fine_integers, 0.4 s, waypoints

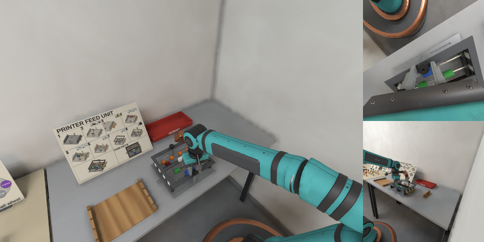R 427 -60 91, -1 0 -100, 54 84 0, 36. Camera 143 375 793, 51 -61 -61, -78 -63 -1
42746,-6043,9067,-8797,-30097,19,3590

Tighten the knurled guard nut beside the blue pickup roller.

42705,-6081,9080,6287,-30756,-80,3590
